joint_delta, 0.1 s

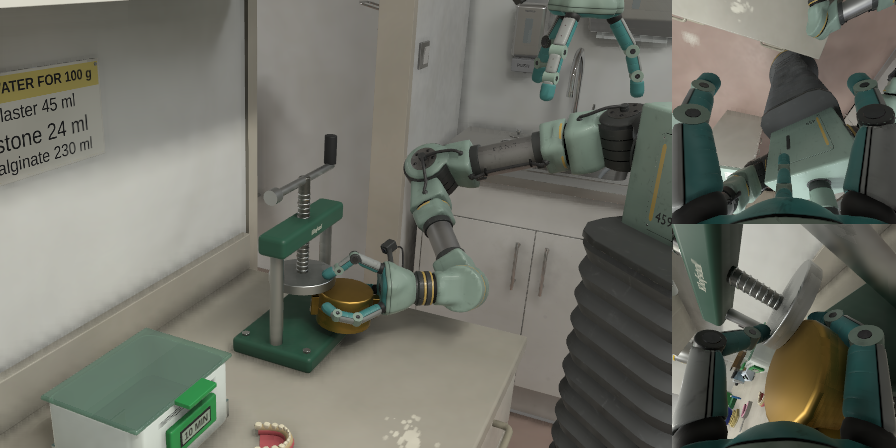R joints 68 44 -115 117 11 -122 -24, 577 -273 104, 97 -25 0, -1 -2 -100, 56, tips 0 -25 143, 38 15 144, -39 14 144. L joints 140 5 -83 84 -87 129 -48, 310 -51 485, 0 0 -100, 0 -100 0, 142, tips 0 82 147, 71 -41 147, -71 -41 147. Torso joints 442. Camera 950 769 643, -32 -88 -36, -94 33 4

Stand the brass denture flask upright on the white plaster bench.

R451496537568520417489479t500511495i459494486m541494486 L500501500501500500501500
